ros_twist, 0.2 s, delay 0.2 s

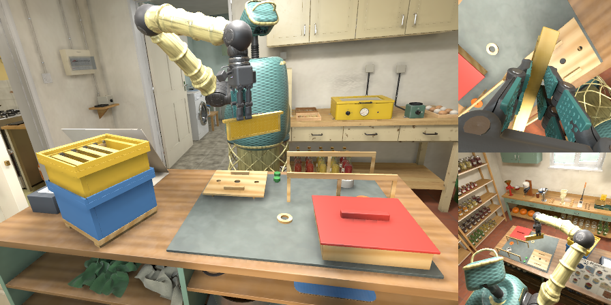R 700 -58 335, 0 0 -100, -89 -45 0, 19. Base. Camera 1518 -20 497, -94 -10 -34, -8 99 -7

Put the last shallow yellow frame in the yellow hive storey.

twist: {linear: {x: 0.000, y: -0.240, z: 0.033}, angular: {x: -0.01, y: -0.05, z: -0.54}}
gripper: {position: 0.009}
cmd_vel: {linear: {x: 0.000, y: 0.000}, angular: {z: 0.00}}
